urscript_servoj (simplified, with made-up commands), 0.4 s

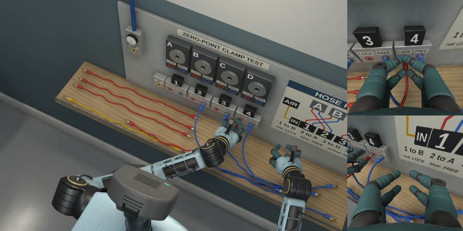R joints 16 34 3 113 51 -69 81, 588 -274 172, 77 35 -53, 41 -91 0, 17, tips 19 -17 131, 19 16 131, -19 17 131, -19 -17 131. L joints 38 -10 -47 82 -23 -69 137, 626 -82 147, 89 -9 -44, -10 -100 0, 0, tips 19 2 131, 19 -6 133, -19 -6 132, -19 11 133. Torso joints 711. Base. Camera -239 -220 1559, 48 22 -85, 44 -90 2
right: servoj([0.2788, 0.5961, 0.0456, 1.9765, 0.8831, -1.2014, 1.4080])
right: rq_move(217)
right: set_thumb([0.019, -0.017, 0.131])
right: set_index([0.019, 0.016, 0.131])
right: set_middle([-0.019, 0.017, 0.131])
right: set_ring([-0.019, -0.017, 0.131])
left: servoj([0.6685, -0.1829, -0.8269, 1.4336, -0.4093, -1.2059, 2.3946])
left: rq_move(255)
left: set_thumb([0.019, 0.002, 0.131])
left: set_index([0.019, -0.006, 0.133])
left: set_middle([-0.019, -0.006, 0.132])
left: set_ring([-0.019, 0.011, 0.133])
set_torso([0.711])
set_base([0.000, 0.000, 0.0000])

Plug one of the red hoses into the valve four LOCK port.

right: servoj([0.2811, 0.5956, 0.0436, 1.9729, 0.8827, -1.2008, 1.4071])
right: set_index([0.019, 0.017, 0.131])
right: set_ring([-0.019, -0.017, 0.132])
left: servoj([0.6843, -0.1905, -0.8155, 1.3969, -0.4027, -1.1836, 2.3942])
left: set_thumb([0.019, -0.029, 0.107])
left: set_index([0.019, 0.040, 0.088])
left: set_middle([-0.019, 0.039, 0.089])
left: set_ring([-0.019, -0.038, 0.089])
